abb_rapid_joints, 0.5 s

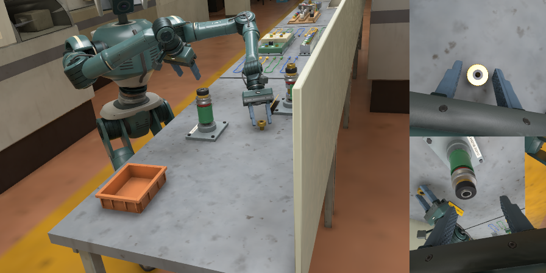R joints 92 16 -71 79 -65 91 137, 444 41 243, -26 47 -84, -93 -37 9, 68. L joints 101 53 -123 95 -98 28 19, 583 244 34, 53 -30 -79, -50 -87 0, 48. Torso joints 373. Base. Camera 1579 -593 617, -78 46 -43, 55 83 -11
T_ROB_R: MoveAbsJ [92.4,16.4,-70.8,79.1,-64.9,90.6,137.4], vmax, fine, tool0;
T_ROB_R: g_MoveTo 67.5;
T_ROB_L: MoveAbsJ [100.7,52.7,-123.4,95.3,-98.4,28.0,19.2], vmax, fine, tool0;
T_ROB_L: g_MoveTo 48.0;
Set_torso [373.2];
Set_base [0.0,0.0,0.0];

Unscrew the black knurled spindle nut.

T_ROB_R: MoveAbsJ [107.0,2.8,-86.6,70.3,-65.3,93.5,149.7], vmax, fine, tool0;
T_ROB_L: MoveAbsJ [100.9,52.8,-123.3,95.4,-98.1,28.3,19.1], vmax, fine, tool0;
Set_torso [370.5];
